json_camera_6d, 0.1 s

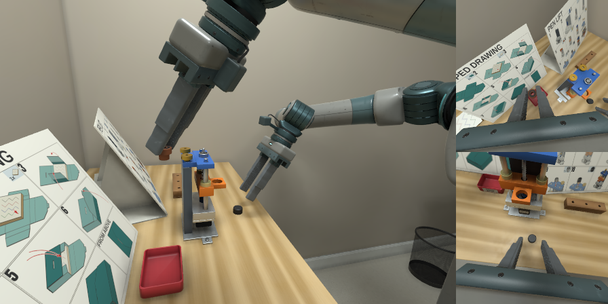R 59 115 655, -53 84 12, -24 -28 93, 49. L -100 -15 343, -55 73 41, 35 -24 91, 22. Base. Camera 358, 4 -96 -28
{"right": {"position": [0.059, 0.115, 0.655], "rotation": [-0.813, -0.467, -0.347, -0.236, -0.280, 0.931], "gripper": 0.049}, "left": {"position": [-0.100, -0.015, 0.343], "rotation": [-0.763, -0.635, 0.120, 0.345, -0.245, 0.906], "gripper": 0.022}, "base": [0.000, 0.000, 0.000]}

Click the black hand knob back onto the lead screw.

{"right": {"position": [0.047, 0.132, 0.658], "rotation": [-0.813, -0.467, -0.347, -0.236, -0.279, 0.931], "gripper": 0.046}, "left": {"position": [-0.100, -0.015, 0.343], "rotation": [-0.763, -0.635, 0.119, 0.345, -0.245, 0.906], "gripper": 0.000}, "base": [0.000, 0.000, 0.000]}
